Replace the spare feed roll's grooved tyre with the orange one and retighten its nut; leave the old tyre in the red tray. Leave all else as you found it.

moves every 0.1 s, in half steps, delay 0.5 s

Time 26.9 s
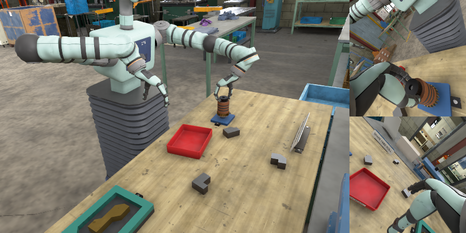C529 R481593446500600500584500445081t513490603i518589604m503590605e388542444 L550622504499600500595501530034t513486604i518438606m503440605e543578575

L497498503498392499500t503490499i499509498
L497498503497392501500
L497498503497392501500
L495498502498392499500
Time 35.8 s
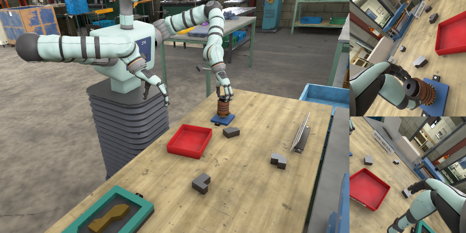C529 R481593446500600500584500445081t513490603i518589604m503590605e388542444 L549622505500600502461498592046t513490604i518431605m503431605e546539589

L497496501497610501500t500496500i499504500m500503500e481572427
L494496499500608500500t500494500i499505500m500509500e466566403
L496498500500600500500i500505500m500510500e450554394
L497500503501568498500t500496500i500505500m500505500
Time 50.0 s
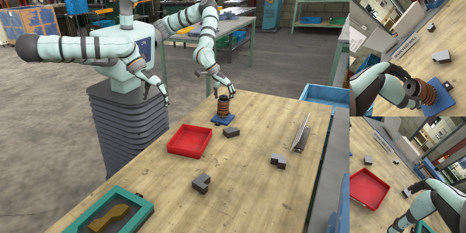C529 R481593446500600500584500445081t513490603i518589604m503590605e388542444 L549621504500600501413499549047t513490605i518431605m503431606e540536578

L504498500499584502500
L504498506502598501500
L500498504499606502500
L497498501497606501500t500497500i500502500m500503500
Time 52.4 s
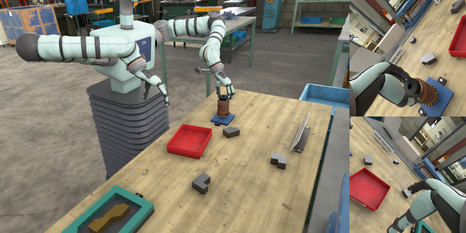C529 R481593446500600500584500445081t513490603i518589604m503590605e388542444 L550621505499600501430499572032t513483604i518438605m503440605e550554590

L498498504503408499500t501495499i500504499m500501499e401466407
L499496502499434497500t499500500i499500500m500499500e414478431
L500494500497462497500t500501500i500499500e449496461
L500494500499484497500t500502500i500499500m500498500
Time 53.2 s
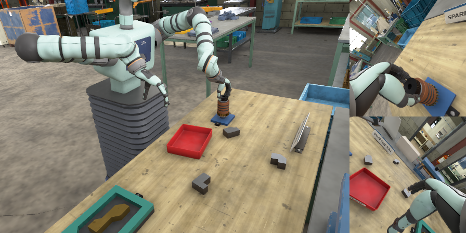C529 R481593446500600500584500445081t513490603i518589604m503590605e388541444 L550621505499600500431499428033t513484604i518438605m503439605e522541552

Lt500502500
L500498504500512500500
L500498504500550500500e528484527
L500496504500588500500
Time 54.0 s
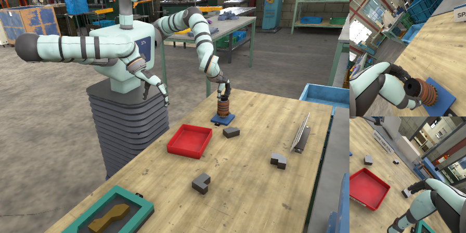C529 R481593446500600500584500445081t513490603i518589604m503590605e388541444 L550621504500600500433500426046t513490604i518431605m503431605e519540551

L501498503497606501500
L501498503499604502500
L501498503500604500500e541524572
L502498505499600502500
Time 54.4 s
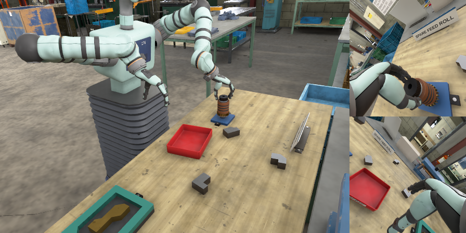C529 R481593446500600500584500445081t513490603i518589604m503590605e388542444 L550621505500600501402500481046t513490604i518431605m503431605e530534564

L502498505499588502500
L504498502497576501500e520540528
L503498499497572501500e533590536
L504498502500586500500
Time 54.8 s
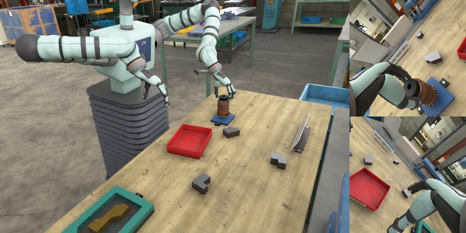C529 R481593446500600500584500445081t513490603i518589604m503590605e388542444 L549621504500600501426499567046t513490604i518431605m503431605e543537583

L505500504500600500500
L500498504499608502500
L497496501499610502500
L496496498497608501500e467566405
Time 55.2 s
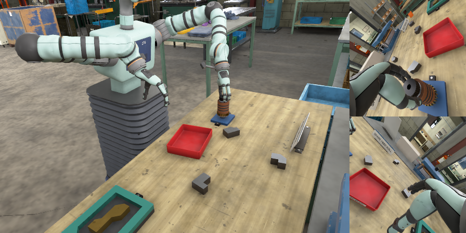C529 R481593446500600500584500445081t513490603i518589604m503590605e388542444 L549621505500600501486499599046t513490604i518431605m503431605e548542592

L496496500498602499500t500496500i500503500m500502500e453560393
L497500503501582498500t500494500i500508500m500508500e447534401
L497500503503558499500i500510500m500510500
L498498504503532497500t500495500i500505500m500505500e467502449
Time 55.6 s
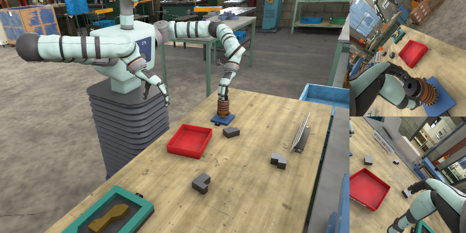C529 R481593446500600500584500445081t513490603i518589604m503590605e388542444 L550621505501600502546498589047t513490604i518431605m503431605e551564593

L498498504502506496500t500501500i500501500
L498498504501462498500t500496500i500503500e517530536
L500496504501420498500t501491499i500506499m501501500
L499496506501402498500t501487498i500508498m501503499
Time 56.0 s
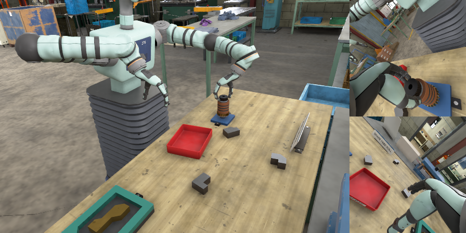C529 R481593446500600500584500445081t513490603i518589604m503590605e388542444 L550621504499600499596501530044t513489604i518433605m503432605e543576573

L498496504500398500500
L499496502498398499500t502488498i499510498m500505499
L498496504498398499500
L498496504497400501500e511496555
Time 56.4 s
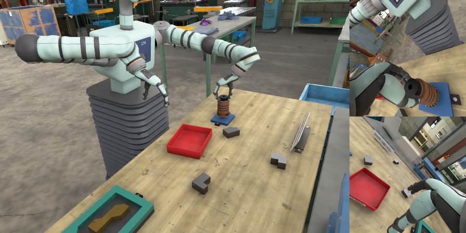C529 R481593446500600500584500445081t513490603i518589604m503590605e388542444 L550621504500600500598500522035t512486605i518438606m503439605e542579572

L497496503497400501500
L497496503497400501500
L497496503498400499500
L497496503500398500500
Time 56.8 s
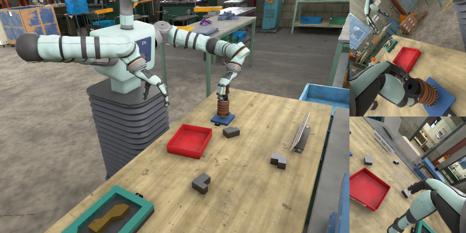C529 R481593446500600500584500445081t513490603i518589604m503590605e388542444 L550621504501600501555498583032t512484604i518438605m504439605e549584592

L497496501500398500500
L497496501500398500500
L497494501501398498500
L497494501501400498500
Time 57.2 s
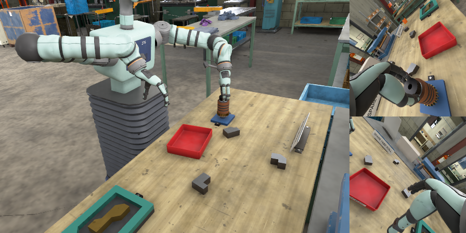C529 R481593446500600500584500445081t513490603i518589604m503590605e388542444 L550621505500600501481499598032t512483604i518438605m503440605e551581601

L497496501501402498500e472452418
L497494501502420496500
L497494501502438496500
L495496502501446498500e467428445
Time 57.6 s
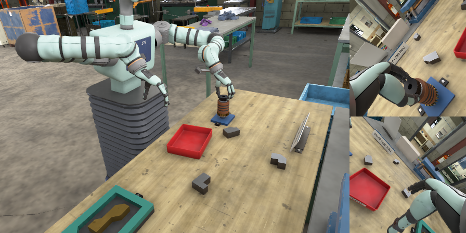C529 R481593446500600500584500445081t513490603i518589604m503590605e388542444 L550621505498600500418498557032t512483605i518438605m503440605e550577591

L492498503502444501500e438368426
L497498503502430501500e399362406
L501492503501420498500e385416407
L502486501497438497500e415466435
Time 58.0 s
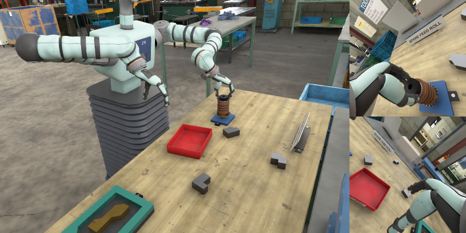C529 R481593446500600500584500445081t513490603i518589604m503590605e388542444 L550621505499600500401499490032t512483605i518438605m503440605e545569575

L502486501496468498500e454490465
L503488503498488499500
hold
hold
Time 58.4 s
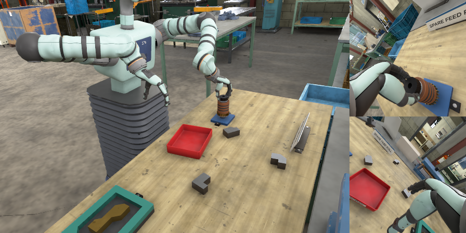C529 R481593446500600500584500445081t513490603i518589604m503590605e388542444 L549621505499600501415500447032t514482604i518437605m503439605e531545559

hold
hold
hold
hold
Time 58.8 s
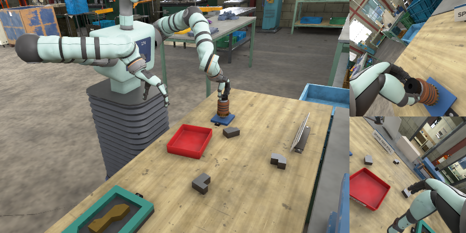C529 R481594446500600500584500445081t513490603i518589604m503590605e388542444 L550620505499600500435499424032t513483605i518438605m503440605e519540551

hold
hold
R510498513500498500500t500501501i500499501m500498500 L498472504
R524502525500494500500t500505501i500495501m500495500 L501452507
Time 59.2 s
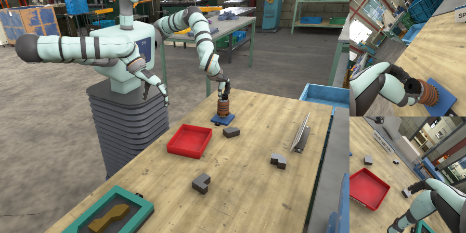C529 R481593446500600500584500445081t513490603i518589604m503590605e388542444 L550620505500600500435500424032t513483605i518438605m503440605e519540551

R548506545500492500500t500504501i500495501m500495500 L511452520
R569510562500490500500t500504501m500499500 L524458536
R581512570498486499500t500510502i500499500m500499500 L537470555
R582514572498486499500t500502500i500505499m500498500e609502490 L547484568
R581514574501486498500t500502500i500505499m500499500 L554490578
R580512573501486498500t500510501i500498500m500495500 L555494585
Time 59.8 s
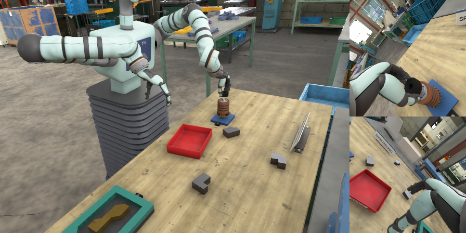C529 R484594448500600500585500447081t513492604i518586605m503588605e391542443 L550615505500600500435500424032t513483605i518438605m503440605e519537552

R578514573501486498500t500498500i500500499m500499500 L555496585
R580514571501486498500t500504500i500499500m500498500 L556496583
R582514572500486500500t500493499i500503499m500501500 L556496583
R582514572498486499500t500495499 L553498579
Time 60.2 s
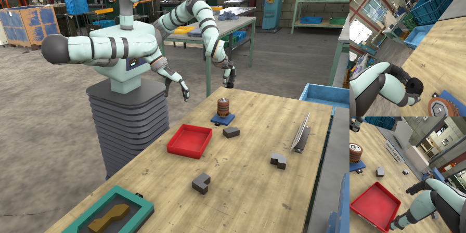C529 R498597460499600500589501454072t513498605i517579607m503585605e414543439 L556609514500600500435500424031t513483605i518438605m503441605e524529561

R580514571499486497500 L538498560
R578514571501488498500 L522496535
R577520568501490498500 L508494517t499488498
R573528562
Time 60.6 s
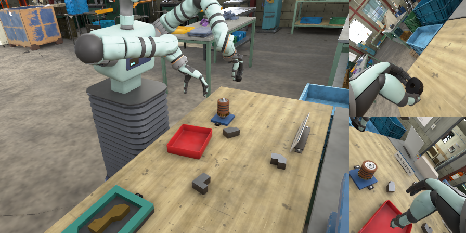C529 R519601478499600500594501465069t513501606i518581606m503582605e437545442 L571608534500600500435499424031t513483605i518438605m503441605e533524575

R549538543
R524542521 L498496499
R508526508
R500506500501498498500 Lt502488497i500510498m500502499
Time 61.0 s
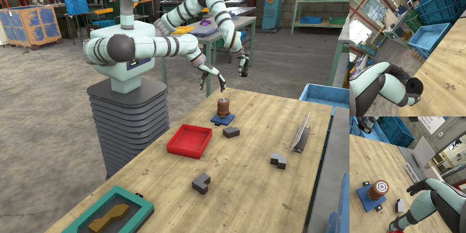C529 R537605494499600500597501475074t513496605i518583606m503583605e458548453 L580608547499600500435499424031t513483605i518438605m503441605e537523586

hold
hold
hold
hold
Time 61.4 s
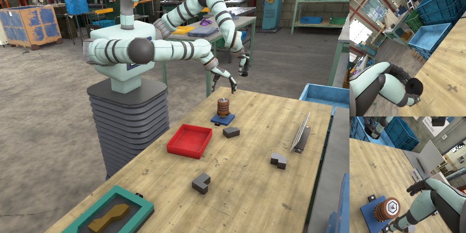C529 R549614505499600500597501477075t513496605i518583606m503583605e470554462 L580608548500600500435500424031t511484605i518438605m503441605e537523586

R496498498 L496496500
L494496498
L496496498
hold
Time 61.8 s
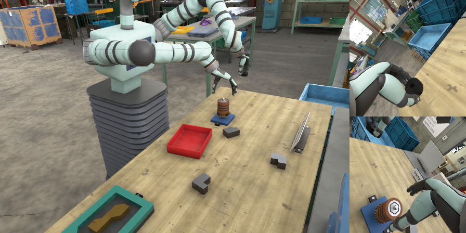C529 R550615505499600500598501478075t513496605i518583606m503583605e470555462 L580608547500600500435500424031t512483604i518438605m503441605e537523586

Lt503488498m500502500
hold
R498508499
R498528499
R499542502
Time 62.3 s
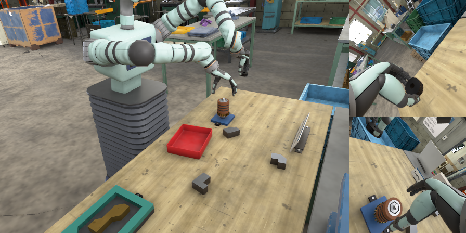C529 R549615504499600500598501478075t513496605i518583606m503583605e470555462 L580608547500600500435500424031t512483604i518438605m503441605e537523586

R499542502
R497540501t500505500i500496500m500494500
R497536501t500511500i500490500m500489500
R497526501t500511500i500490500m500488500
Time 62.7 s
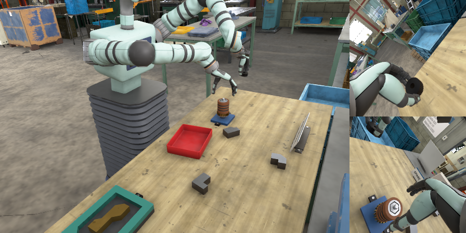C529 R550616504499600500598501478075t513496605i518583606m503583605e470556462 L580608547500600500435500424031t513484604i518438605m503441605e537523586

Rt500510500i500490500m500488500
Rt500510500i500490500m500488500
Rt500510500i500489500m500495500
Rt500503499i500499499m500499499
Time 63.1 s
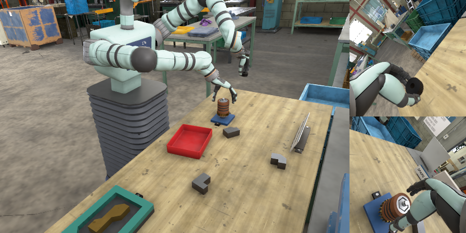C529 R550626504499600500598501478072t513497605i517582606m503581605e471562463 L580608547500600500435500424031t513484604i518438605m503441605e537523586

R496498500t501513498i500495499m500496498
Rt501522496i500488498m500493498
Rt501523496i500486498m500492498
Rt501525495i500483497m500488498
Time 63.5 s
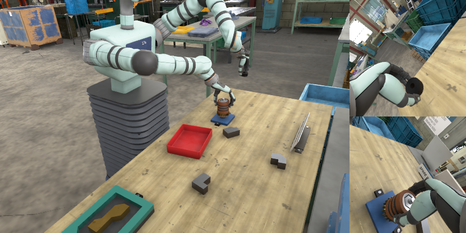C529 R550629504499600500598501478049t513508605i517570606m504569605e472564463 L580608547500600500435500424031t513484604i518438605m503441605e537523586

R497494501
R497490501
R497480501
R497466501
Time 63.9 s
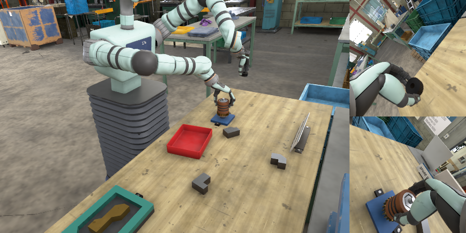C529 R550630504499600500598501478045t513511604i518569605m503568605e472564463 L580608547500600500435500424031t513484604i518438605m503441605e537523586

R497456501
R497448501
R496444500
R496442500
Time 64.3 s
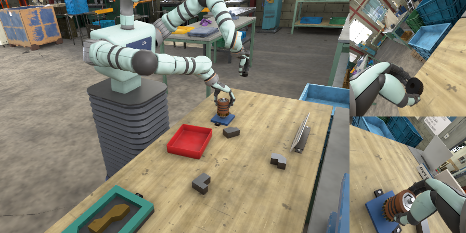C529 R550629504499600500598501478045t513510604i518568605m503567605e472564463 L580609547500600500435500424031t513484604i518438605m503441605e537523586

R493440497e492478494
R486436487
R474448474
R460468457
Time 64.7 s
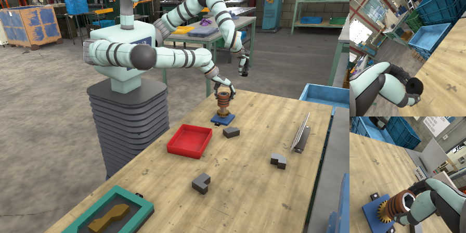C529 R550620504500600500598500478045t513510605i518568605m503567605e471559463 L580608547500600500435500424031t513484604i518438605m503441605e537523586

R447486440
R438500427
R431508422
R430510420
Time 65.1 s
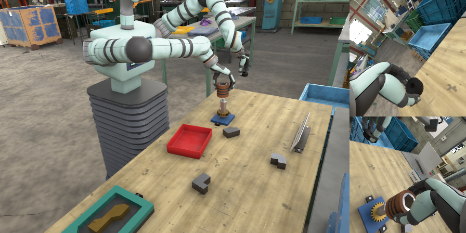C529 R548607502500600500598500478045t513510605i518568605m503567605e468552461 L580608547500600500435500424031t513484604i518438605m503441605e537523586

R428512419
R427512421
R431516422
R435526424
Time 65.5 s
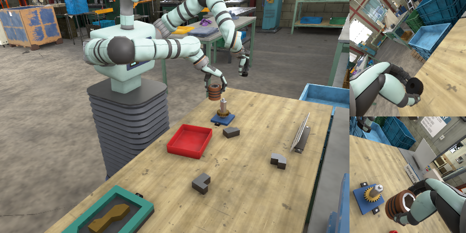C529 R538606490500600500598500478045t513510605i518568605m503567605e456549451 L580608547500600500435500424031t513484604i518438605m503441605e537523586

R444542437
R463558460
R482558481 Lt500488498
R493546495
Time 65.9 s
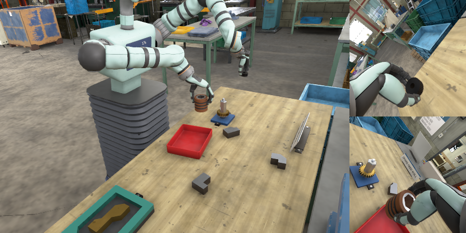C529 R521609470500600500598500478045t513510605i518568605m503567605e436550441 L580608547500600500435500424031t513484604i518438605m503441605e537523586

R498526504
R498508504
Rt503526495i498484498m501489498
R498494504
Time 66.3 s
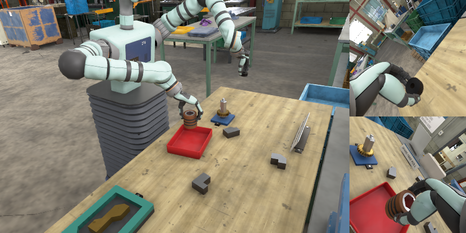C529 R511619458500600500598500478045t512510605i518568605m503567605e421554437 L580608547500600500435500424031t513484604i518438605m503441605e537523586

hold
R499506502
R499528502
R499540502
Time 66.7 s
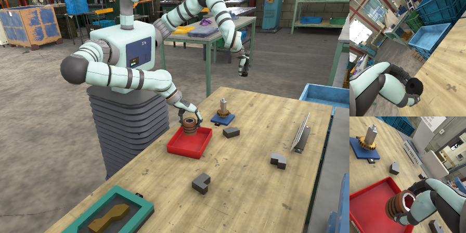C529 R510627457499600500598501478045t512510605i518568605m503567605e421558437 L580608547500600500435500424031t512484604i518438605m503441605e537523586

R498538504
R498532504t500514498i500492499m501495499 Lt502488498
R499524502t499500500i500499500m500499500
R497514503t500499500i500501500m500501500
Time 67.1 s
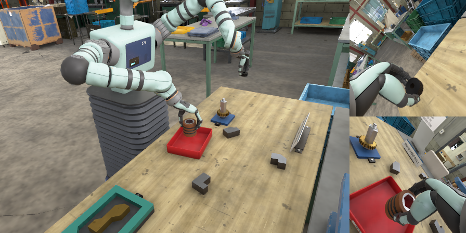C529 R510628457499600500598501478045t514510605i517568605m503566606e422559437 L580608547500600500435500424031t512484604i518438605m503441605e537523586

Rt500499500i500502500m500502500
Rt500499500i500502500m500502500
R499498502t500498500i500503500m500503500
Rt500493500i500508500m500508500
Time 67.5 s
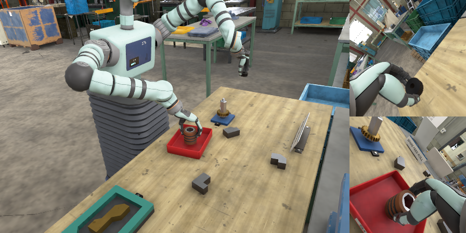C529 R510638457499600500598501478046t514509605i517568605m503567606e423564436 L580608547500600500435500424031t512484604i518438605m503441605e537523586

Rt500489500i500513500m500513500
Rm500512500
Rm500507499
Rt499498500i500501500
